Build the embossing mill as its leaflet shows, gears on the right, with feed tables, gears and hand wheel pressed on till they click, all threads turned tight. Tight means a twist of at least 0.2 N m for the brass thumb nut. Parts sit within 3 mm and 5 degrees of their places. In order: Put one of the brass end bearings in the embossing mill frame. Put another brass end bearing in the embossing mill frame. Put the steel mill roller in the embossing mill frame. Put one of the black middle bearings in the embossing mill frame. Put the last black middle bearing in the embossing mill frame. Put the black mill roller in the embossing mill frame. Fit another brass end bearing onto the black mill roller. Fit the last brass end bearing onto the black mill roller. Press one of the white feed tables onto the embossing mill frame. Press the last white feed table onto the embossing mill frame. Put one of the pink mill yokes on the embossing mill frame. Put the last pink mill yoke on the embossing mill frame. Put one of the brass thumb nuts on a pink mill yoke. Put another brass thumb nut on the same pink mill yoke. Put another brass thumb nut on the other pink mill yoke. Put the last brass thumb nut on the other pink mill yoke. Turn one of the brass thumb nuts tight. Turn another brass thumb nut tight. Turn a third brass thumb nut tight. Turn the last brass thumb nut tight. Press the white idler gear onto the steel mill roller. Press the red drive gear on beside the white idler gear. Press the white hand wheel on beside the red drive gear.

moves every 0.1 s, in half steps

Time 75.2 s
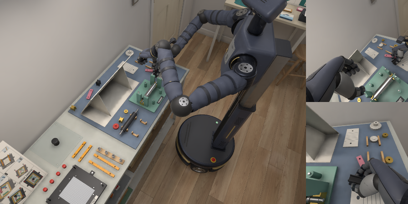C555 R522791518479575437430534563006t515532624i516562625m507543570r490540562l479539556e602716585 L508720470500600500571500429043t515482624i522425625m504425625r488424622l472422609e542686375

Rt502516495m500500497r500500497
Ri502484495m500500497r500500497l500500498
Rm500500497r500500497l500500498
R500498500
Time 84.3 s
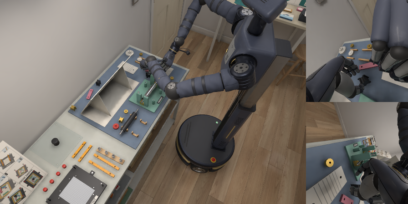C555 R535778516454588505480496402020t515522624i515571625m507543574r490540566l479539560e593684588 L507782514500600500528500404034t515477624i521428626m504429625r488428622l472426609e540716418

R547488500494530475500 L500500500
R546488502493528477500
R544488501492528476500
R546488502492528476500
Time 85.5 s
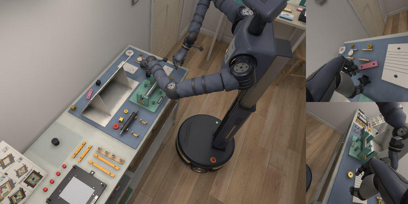C555 R562772517499600500429500429020t515522624i515571625m507543574r490540566l479539559e606681597 L507782515500600500528500404034t515477624i521428626m504429625r488428622l472426609e540716418

hold
hold
hold
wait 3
L498502499
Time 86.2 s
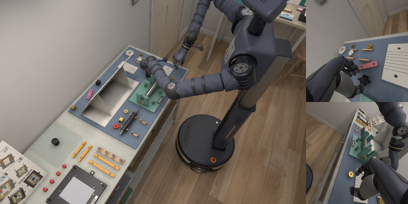C555 R562772518500600500429500429020t515522624i515571625m507543574r490540566l479539559e607681597 L507782514500600500528500404034t515477624i521428626m504429625r488428622l472426609e540716418

hold
L500500500
hold
L500502500
L500514500500498500500
L500526500500496500500
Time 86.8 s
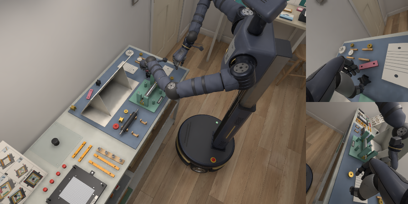C555 R562772518500600500429500429020t515522624i515571625m507543574r490540566l479539559e607681597 L507783514500600500529500404034t515477624i521428626m504429625r488428622l472426609e540717419

L500532500
L500528500e505508509
L500518500e502502505
hold
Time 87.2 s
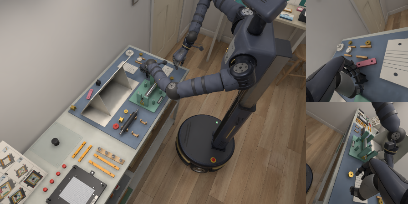C555 R562772518500600500429500429020t515522624i515571625m507543574r490540566l479539559e607681597 L507789515500600500530500405034t515477624i521428626m504429625r488428622l472426609e541719420

hold
hold
L500500500t500495500i500506500m500505500r500505500l500506500
hold
Lt500495500i500507500m500505500r500505500l500505500
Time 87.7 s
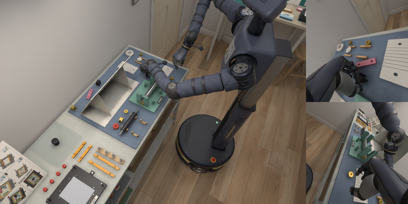C555 R562772518500600500429500429020t515522624i515571625m507543574r490540566l479539559e607681597 L507789515500600500530500405025t515473624i521434626m504433625r488432622l472431609e541719420

Lt500496500i500507500m500505500r500505500l500505500
Lt500496500i500507500m500505500r500505500l500505500
Lt500496500i500507499m500505500r500505500l500505500
Lt500501500i500501499m500505500r500505500l500505500
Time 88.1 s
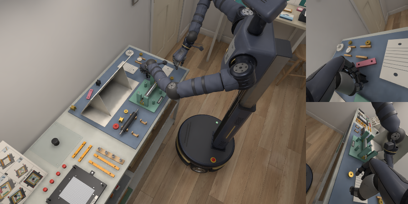C555 R562772518500600500429500429020t515522624i515571625m507543574r490540566l479539559e607681597 L507789515500600500530500405018t515471625i521439626m504438626r488437622l472437609e542719420

Lt501496499i500504499m500501500r500507500l500506500
Lt501490497i500506498m500500499
Lt501485496i500508498m500501499
Lm500502499
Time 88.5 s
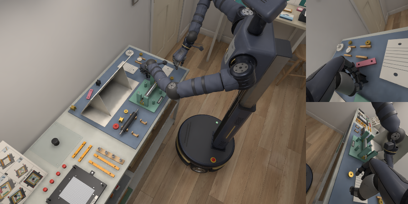C555 R562772518500600500429500429020t515522624i515571625m507543574r490540566l479539559e607681597 L507789515500600500530500405017t514470624i521439626m504438626r488444622l472442609e542719420

Lt502488497m500504499r500501500l500501500
Lm500504498
hold
hold
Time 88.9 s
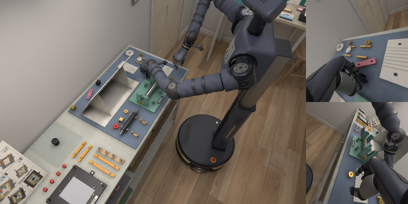C555 R562772518500600500429500429020t515522624i515571625m507543574r490540566l479539559e607681597 L507789515500600500530500405017t515470624i521439626m504438625r488445622l472443609e541719420

L503482499
L506464496500504500500
L518448486503516499500
L532444475503528499500
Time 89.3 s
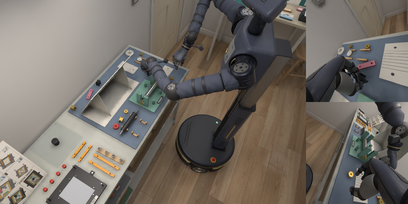C555 R562772518500600500429500429020t515522624i515571625m507543574r490540566l479539559e607681597 L510781513500600501522501403017t515470624i521439626m504438625r488445622l472443609e540716417

L541444466502534501500
L543444465500536500500
L543444465501538498500
R500500500 L542446467501538498500
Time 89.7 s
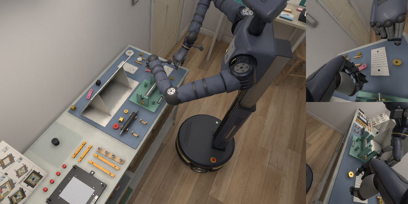C555 R562772518500600500429500429020t515522624i515571625m507543574r490540566l479539559e607681597 L519769505500600502496502400017t515470624i521439626m504438625r488445622l472443609e538712407

L539448465503538499500e495476464
L532448465503538499500
L523452460501538498500
L513456460501536498500
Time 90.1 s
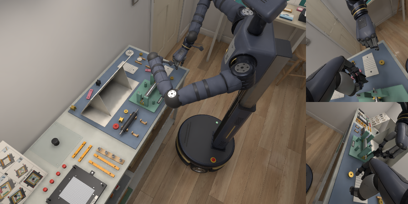C555 R562772517500600500429500429020t515522624i515571625m507543574r490540566l479539559e607681597 L525759498500600503469503405017t515470624i521439626m504438625r488445622l472443609e538707400

L494468457501536498500
L476484458501532498500
L476506471501522498500
L487524485
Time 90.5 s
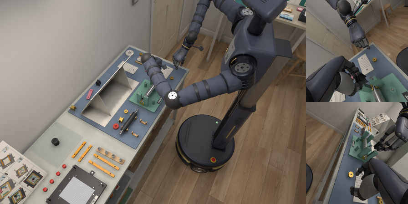C555 R562772517500600500429500429020t515522624i515571625m507543574r490540566l479539559e607681597 L521757490502600504452504413017t515470624i521439626m504438625r488445622l472443609e538706397

L495522496498504499500
hold
hold
hold
Lt500488497i499509497r500498500l500498500
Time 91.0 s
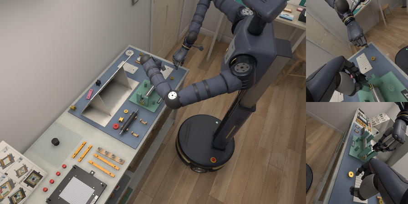C555 R562772518500600500429500429020t515522624i515571625m507543574r490540566l479539559e607681597 L521759490502600503451504413017t515470624i521439626m504438625r488445622l472443609e538708398

Li499507498r501497500l499495501
hold
Lt501488497i500507498r501496501l499495501
Lr500496501l500495501
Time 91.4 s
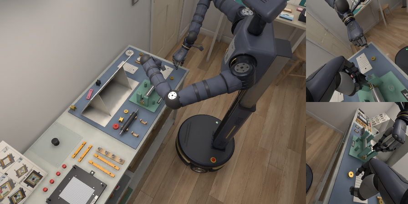C555 R562772517500600500429500429020t515522624i515571625m507543574r490540566l479539559e607681597 L521759490502600503451504413017t514470624i521439626m504438625r489442622l471438610e538707398

Lr500496501l500495501
Li500506498r500497500l500495500
Lr500497500l500495500
Lt502489497r500496500l500495500
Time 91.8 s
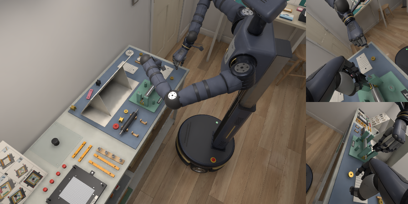C555 R562772517500600500429500429020t515522624i515571625m507543574r490540566l479539559e607681597 L521759490502600503451504413017t514470624i521439626m504438625r489438623l471432611e538707398

hold
hold
L500504500498496499500
L500508500496494498500
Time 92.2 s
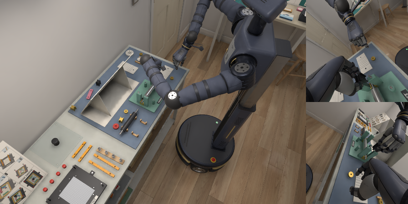C555 R562772517500600500429500429020t515522624i515571625m507543574r490540566l479539559e607681597 L521759490502600503452503412017t515470624i521438626m504438625r489434623l471428611e538708398

L500512500496494498500
L499516502
L500524500
L500532500501500498500
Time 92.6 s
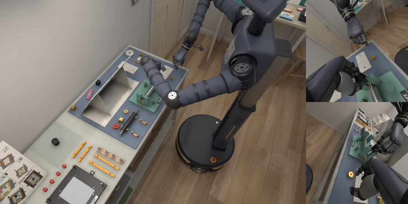C555 R562772518500600500429500429020t515522624i515571625m507543574r490540566l479539559e607681597 L520763490503600501454502411017t515470624i521438626m504438625r489434623l471428611e538709399

L502542501e505514504
L502550501503500499500
L502550501
L502544501
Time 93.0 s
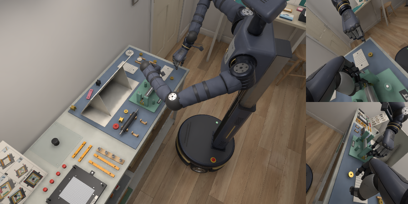C555 R562772517500600500429500429020t515522624i515571625m507543574r490540566l479539559e607681597 L521772490504600502454504411017t515470624i521439626m504438625r489434623l471428611e540713400

L502528501
L502516501497500501500
L501506503
L501502503499500502500
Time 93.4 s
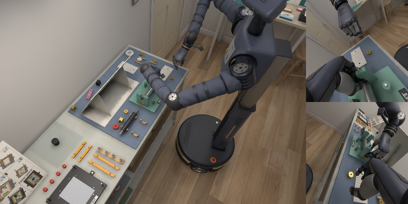C555 R562772517500600500429500429020t515522624i515571625m507543574r490540566l479539559e607681597 L521777490504600501454503411017t515470624i521439626m504438625r489434623l471428611e540715401

hold
hold
Lt501494499i500503499m500502499r500498500l500497500
Lt500501500i500501500m500501500r500499500l500499500
L500500500t500501500i500498500m500498500r500499500l500499500
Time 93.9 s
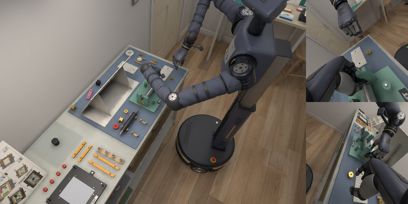C555 R562772517500600500429500429020t515522624i515571625m507543574r490540566l479539559e607681597 L521777490503600501454502411018t515471625i521439626m504438625r489433623l471427611e541715401

Lt500502500i500497500m500497500r500498500l500498500
Lt500503500i500496500m500495500r500496500l500497500
Lt500507500i500490500m500493500r500493499l500494500
Lt500506500i500492500m500494500r499496499l500493499
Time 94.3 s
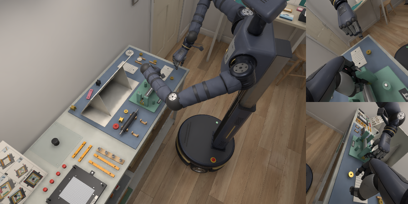C555 R562772517500600500429500429020t515522624i515571625m507543574r490540566l479539559e607681597 L521777490503600501454503411025t515474625i521435626m504434625r489430623l471424611e541715401

Lt500502500r499499499l501496499
Ll501499499
Ll501502499
R500492500 L500492500l500504500
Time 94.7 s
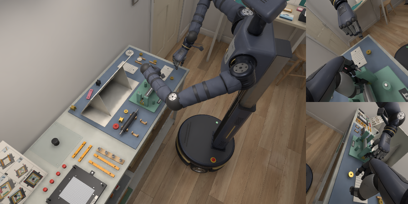C555 R562772518500600500429500429020t515522624i515571625m507543574r490540566l479539559e607681597 L521777490503600501454502411034t515478625i521428626m504429625r488428622l473421609e541715401

R500476500e513496506 L500478500l500506500
R500466500e518496509 L500456500
R503466499e518496509 L503436499
R501474498e513494506 L503426499e493480492
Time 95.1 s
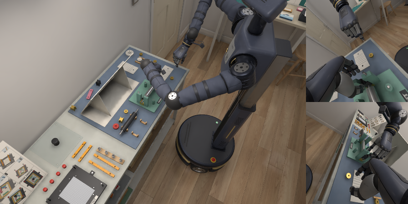C555 R562766518500600500429500429020t515522624i515571625m507543574r490540566l479539559e610680598 L521767490503600501454502411034t515477625i521428626m504429625r488428622l472426610e539711400

R500488500 L500424500e486464491
R500496500 L498434499
L497448501
L502472501
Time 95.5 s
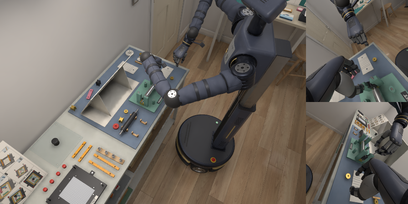C555 R562765517500600500429500429020t515522624i515571625m507543574r490540566l479539559e611680599 L521754490503600501454502411034t515477625i521428626m504429625r488428622l472426610e537705398

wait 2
L500500500
hold
B500500503
B501500511
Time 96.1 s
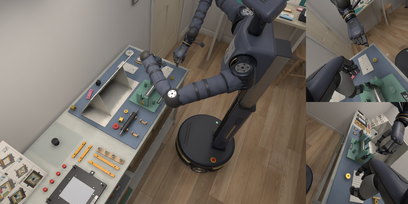C555 R562765517500600500430500429020t515522624i515571625m507543574r490540566l479539559e611680599 L521754490503600501454502411034t515477625i521428626m504429625r488428622l472426610e537704398

B503500522
R499500497 L497500496 B505500535
B506500546
B507500556
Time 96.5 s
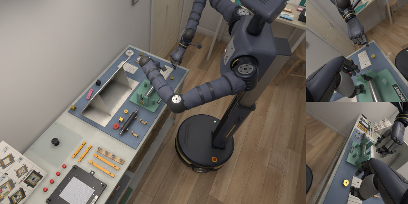C555 R555765510500600500437500423020t515522624i515571625m507543574r490540566l479539559e596680595 L517753479503600501463502407034t515477625i521428626m504429625r488428622l472426610e542704388

R499500497 L500500496 B508500563
B509501570
R500500497 B509501575
B510501578
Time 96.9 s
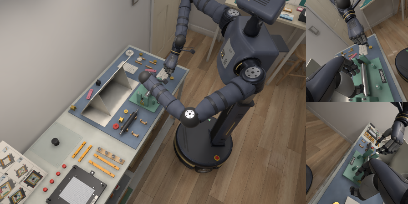C555 R544765491500600500454500411020t515522624i515571625m507543574r490540566l479539559e567680583 L513753452503600502482502402034t515477625i521428626m504429625r488428622l472426610e556704369

B510501579
B510501578
B510501576
B509501572
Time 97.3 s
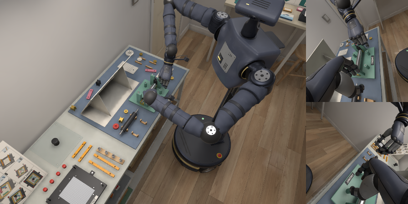C555 R536765467500600500475500403020t515522624i515571625m507543574r490540566l479539559e537680562 L515754422502600503506503400034t515477625i521428626m504429625r488428622l472426610e576704351

B508501565
B507500557
B507500548
B505500539
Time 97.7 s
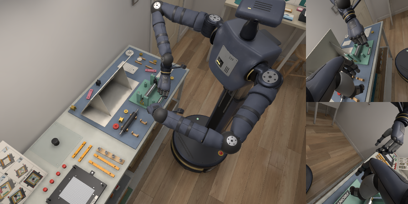C555 R535765448500600500493500400020t515522624i515571625m507543574r490540566l479539559e519680542 L521754401502600503523503403034t515477625i521428626m504429625r488428622l472426610e594704342

R500500504 L499500503 B504500528
B502500515
L500498504 B501500508
B500500515
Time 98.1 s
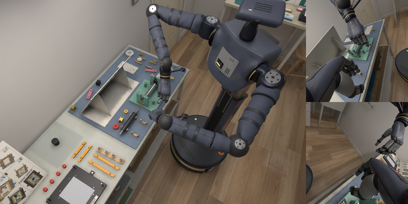C555 R535765442500600500498500400020t515522624i515571625m507543574r490540566l479539559e513680535 L524754394501600503528503404034t515477625i521428626m504429625r488428622l472426610e599704339

B500500533
B499500550
L504502492 B500500560
R505498495 B500500564
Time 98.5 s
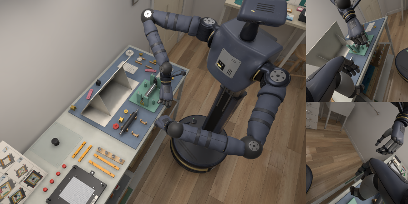C555 R538765430500600500511500401020t515522624i515571625m507543574r490540566l479539559e505680519 L533754381501600503541502409034t515477625i521428626m504429625r488428622l472426610e616704336

R501498498 B500500561
L500498502 B500500552
R499500504 B500500537
L498498504 B500500519
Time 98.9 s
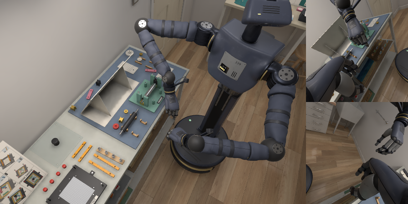C555 R544765415500600500527500404020t515522624i515571625m507543574r490540566l479539559e498680498 L548753366500600503554503416034t515477625i521428626m504429625r488428622l473426610e636704335

L496500504
R498500504
hold
hold
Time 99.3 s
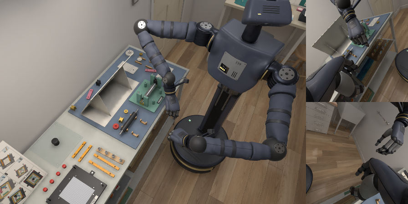C555 R545765415500600500527500404020t515522624i515571625m507543574r490540566l479539559e498680497 L548754366500600503555503417034t515477625i521428626m504429625r488428622l473426610e637704335

hold
hold
Rt500498501i500503501m500500502
Rt500490502i501513502m499501514r500499506l501500502
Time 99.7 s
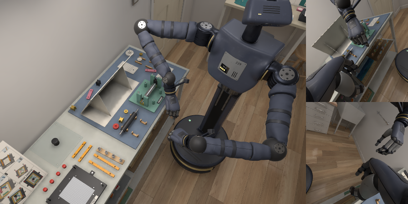C555 R545765415500600500527500404021t515522625i515572626m507543574r490540566l479539559e498680498 L548754366500600503555502416034t515477625i521428626m504429625r488428622l473426610e636704335

Rt500478501i500524501m498517537r499505532l502498517
Rt500471499i503525499m497548547r496533553l498515542
Rt500476497i502520497m498558534r498561546l493548544
Ri505511497m500539513r499556522l492562524
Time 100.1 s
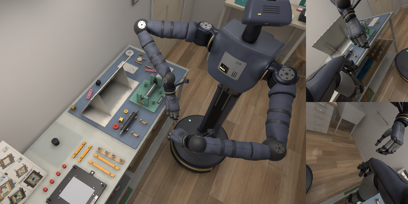C555 R545765415500600500527500404084t515493624i517600626m503585625r489570620l477554603e498680498 L548754366500600503555502416034t515477625i521428626m504429625r488428622l473426610e636704335

Rm501521500r499530503l494546502
Rm500509499r500514498l499521494
Rl500508496
Rm500502500l501505497
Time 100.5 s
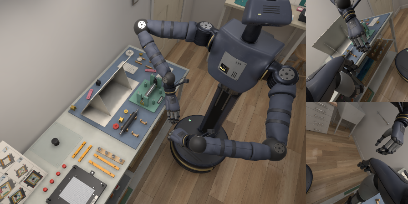C555 R545765415500600500527500404096t515488623i521606624m504606625r488605622l472601604e498680498 L548754366500600503555502416034t515477625i521428626m504429625r488428622l473426610e636704335

hold
hold
hold
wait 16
R492496505500506500500t500507501i500494501m500497500r500497500l500498501
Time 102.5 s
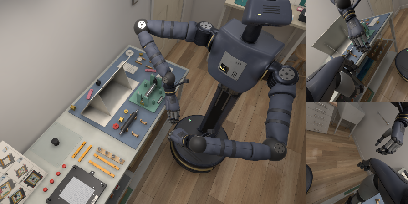C555 R544765415500600500527500404096t515488623i521606624m504606625r487606622l472604602e498680498 L548754366500600503555502416034t515477625i521428626m504429625r488428622l473426610e636704335

R483492511500514500500t500516501i500484501m500488500r500488500l500492505
R469486518500522500500t500515501i500485501m500488500r500488500
R459480523500530500500t500512500i500487500m500488500r500488500
R456478525500534500500t500512500i500487500m500488500r500488500l500494503
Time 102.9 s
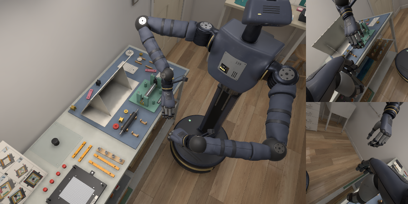C555 R537761419500600500509500400069t515506624i521587625m504592625r488591622l472596606e499680506 L548754366500600503555502416034t515477625i521428626m504429625r488428622l473426610e637704335

R454478525500536500500t500514500i500488500m500488500r500488500l500493503
R452478525500538500500t500513500i500488500m500488500r500488500l501492502
R450476525500538500500t500510500i500495500m500488500r500488500l501489501
R452476527500536500500t500502500i500495500m500490500r500495500l500488500
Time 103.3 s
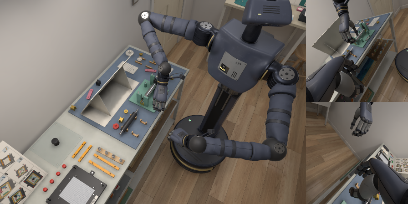C555 R527756425500600500481500402040t515521624i521574625m504576625r488576622l473583609e502681518 L548754366500600503555503416034t515477625i521428626m504429625r488428622l473426610e637704335

R452476527500536500500t500502500m500495500r500495500l500489500
R452476527500538502500t501500500i500499500m499500500r500497500l500493500
R452476527500538502500t501507499i500496500m500499500l500496500
R452476529502536500500t500501500i500499500
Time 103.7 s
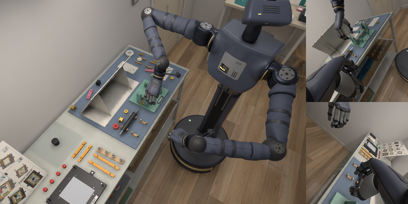C555 R516751431500600500455500411033t515524624i521571625m504573625r488572622l473574609e506681527 L548754366500600503555502416034t515477625i521428626m504429625r488428622l473426610e637704335

R452474529502536500500t500507498i500495499m500496499
R452472531500536500500t500498500i500501500m500499500
R452470531500536500500
R452468533500538500500
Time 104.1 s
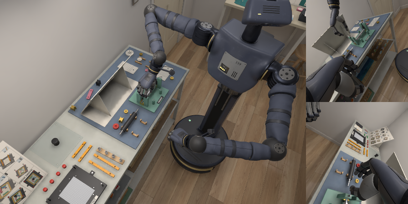C555 R506745437501600500433500426033t515523624i521571625m504571625r488572622l472574609e510680534 L548753366500600503555502416034t515477625i521428626m504429625r488428622l473426610e636704335

R454468533500538500500
R454468533500536502500
R452468535502536502500
R452466535502538500500
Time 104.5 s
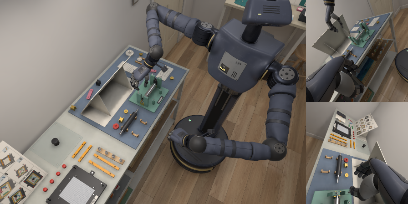C555 R496738445500600500415500447034t515522624i521571625m504571625r488572622l472574609e514680539 L548754366500600503555502416034t515477625i521428626m504429625r488428622l473426610e637704335

R452466535500538500500
R452466535500536500500
R452466535500536500500
R452466535502536500500
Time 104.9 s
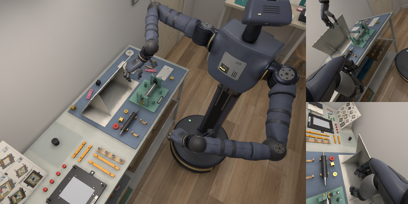C555 R485731452500600499404500473034t515522624i521571625m504571625r488572622l472574609e515680541 L548753366500600503555502416034t515477625i521428626m504429625r488428622l473426610e636704335

R452466535502538500500
R452466535500538500500
R452466535500536502500
R452466537502536502500
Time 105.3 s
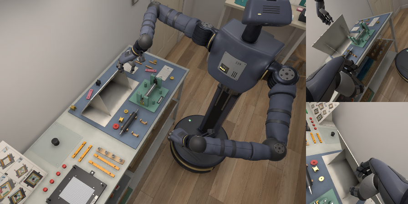C555 R475724460500600499400500500034t515522624i521571625m504571625r488572622l472574609e515679541 L548754366500600503555502416034t515477625i521428626m504429625r488428622l473426610e637704335

R448468539502536500500
R439476544500536500500
R429486549500536500500
R419506551500526500500
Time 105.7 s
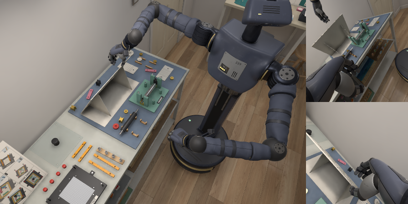C555 R461719470501600499403501526034t515522624i521571625m504571625r488572622l472574609e514679540 L548753366500600503555502416034t515477625i521428626m504429625r488428622l473426610e637704335

R415526550502516500500
R419548547502508502500
R427562541
R434574536e498500496
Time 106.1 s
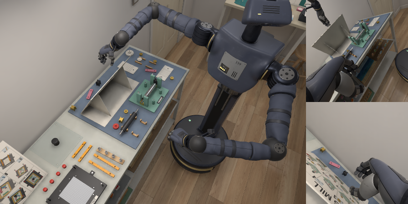C555 R444730480501600500405501531034t515522624i521571625m504571625r488572622l472574609e514680539 L548753366500600503555502416034t515477625i521428626m504429625r488428622l473426610e637704335

R440582532e493498490 Le500496500
R448590529e489502485
R452592527e485506481
R456596525e482506475
